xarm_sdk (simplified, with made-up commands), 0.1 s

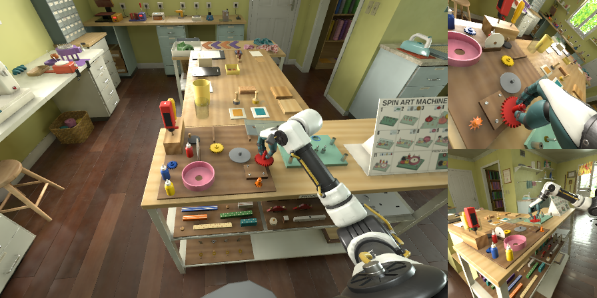R 495 -389 101, 0 1 -100, 99 14 0, 9, tips 16 34 124, 24 59 125, 6 56 125, -10 42 56, -22 41 51. Base. Head -23 42. Camera 75 -39 617, 67 -28 -69, -39 -92 0
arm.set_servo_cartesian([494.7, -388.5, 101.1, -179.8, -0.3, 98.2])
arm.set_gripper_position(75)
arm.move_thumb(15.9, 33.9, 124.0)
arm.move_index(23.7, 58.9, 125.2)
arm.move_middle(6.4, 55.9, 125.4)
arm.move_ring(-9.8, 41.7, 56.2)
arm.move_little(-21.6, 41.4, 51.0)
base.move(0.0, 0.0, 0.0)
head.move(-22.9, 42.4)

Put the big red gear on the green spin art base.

arm.set_servo_cartesian([501.3, -442.2, 110.4, -180.0, -0.2, 98.1])
arm.set_gripper_position(0)
arm.move_thumb(15.9, 49.9, 118.0)
arm.move_index(21.7, 50.9, 122.1)
arm.move_middle(6.2, 47.9, 121.4)
arm.move_ring(-10.6, 43.5, 55.4)
arm.move_little(-21.2, 41.1, 51.3)
